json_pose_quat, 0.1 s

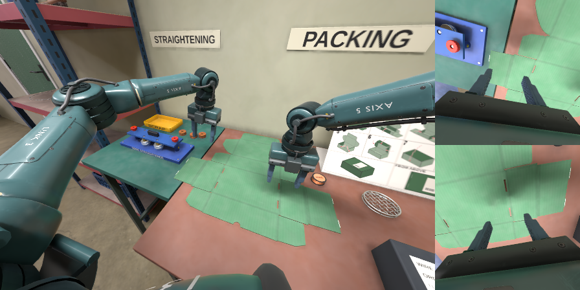R 457 -77 103, 0 -3 -100, -2 -100 3, 69. L 557 224 146, 0 10 -99, -8 -99 -10, 64. Base. Camera 113 26 452, 77 24 -59, 30 -95 0
{"right": {"position": [0.457, -0.077, 0.103], "rotation": [0.013, 1.000, -0.008, -0.002], "gripper": 0.069}, "left": {"position": [0.557, 0.224, 0.146], "rotation": [0.052, -0.998, 0.038, 0.003], "gripper": 0.064}, "base": [0.000, 0.000, 0.000]}

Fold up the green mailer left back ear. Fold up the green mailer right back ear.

{"right": {"position": [0.487, -0.110, 0.100], "rotation": [0.022, 1.000, -0.016, -0.003], "gripper": 0.033}, "left": {"position": [0.567, 0.222, 0.131], "rotation": [0.052, -0.998, 0.040, 0.003], "gripper": 0.029}}
